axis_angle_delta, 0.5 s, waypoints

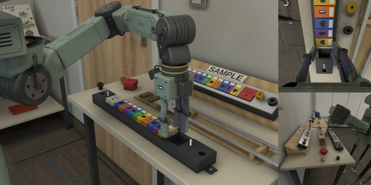R 502 -273 59, 0 0 -100, 100 0 0, 44. Base. Camera 51 -738 438, 55 73 -40, 80 -61 -2

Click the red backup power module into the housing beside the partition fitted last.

position: 0.0 0.0 0.0; gripper: 5.4
base: 0.0 0.0 0.0
